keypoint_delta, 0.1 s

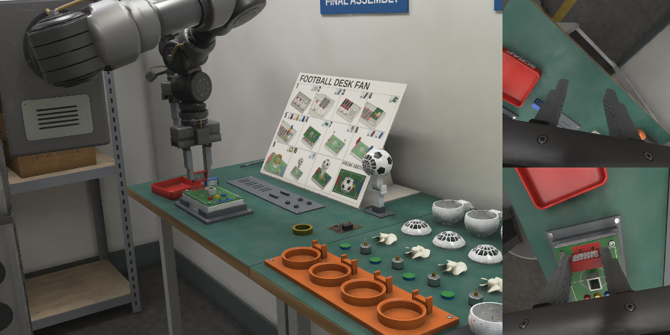R -150 392 1469, 0 100 0, 87 0 50, 35. L -211 317 1744, 0 100 0, 49 0 87, 45. Base. Camera 469, -2 25 97, 100 6 0

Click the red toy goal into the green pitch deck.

R500503499505501504496501498 L501500500 B500500500
